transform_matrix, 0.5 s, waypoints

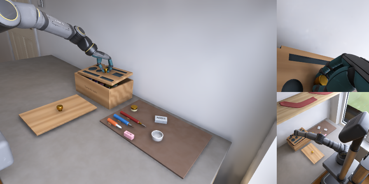R 674 144 147, 14 -4 -99, 77 -62 13, 10, tips 12 27 104, 19 51 106, 3 49 105. Base. Camera 126 -512 472, 70 55 -46, 65 -76 9
matrix: 0.623 0.771 0.135 0.674 0.781 -0.623 -0.042 0.144 0.052 0.132 -0.990 0.147; gripper: 0.010; thumb: 0.012 0.027 0.104; index: 0.019 0.051 0.106; middle: 0.003 0.049 0.105
base: 0.000 0.000 0.000

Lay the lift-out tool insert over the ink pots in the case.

matrix: 0.630 0.768 0.116 0.666 0.775 -0.631 -0.030 0.149 0.050 0.108 -0.993 0.137; gripper: 0.000; thumb: 0.014 0.041 0.099; index: 0.018 0.042 0.103; middle: 0.003 0.044 0.104
